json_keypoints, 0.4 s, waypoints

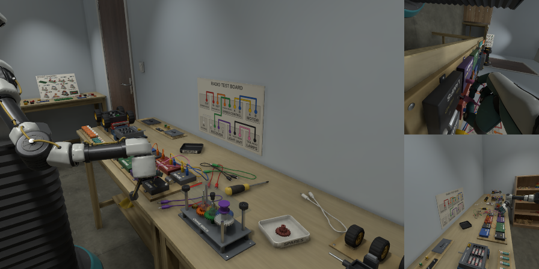R 480 -446 61, 79 29 -54, -30 95 7, 1, tips 19 35 106, 23 56 108, 7 46 63, -10 43 56, -22 42 51. Base. Camera 81 -1365 533, 53 79 -31, 82 -56 -3
{"arm": {"points": [385.2, -480.9, 126.4, 482.9, -455.7, 60.5, 476.7, -436.2, 62.0], "thumb": [19.5, 35.2, 106.0], "index": [22.7, 55.8, 108.2], "middle": [6.6, 45.7, 62.7], "ring": [-10.4, 42.9, 55.5], "little": [-21.9, 41.9, 50.7]}, "base": [0.0, 0.0, 0.000]}

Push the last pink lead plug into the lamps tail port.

{"arm": {"points": [386.8, -479.2, 124.6, 484.4, -454.2, 58.6, 478.2, -434.7, 60.1], "thumb": [21.8, 48.2, 98.3], "index": [20.5, 45.0, 101.1], "middle": [6.6, 45.7, 61.9], "ring": [-10.5, 42.8, 55.1], "little": [-21.3, 41.9, 51.0]}, "base": [0.2, 0.1, 0.000]}
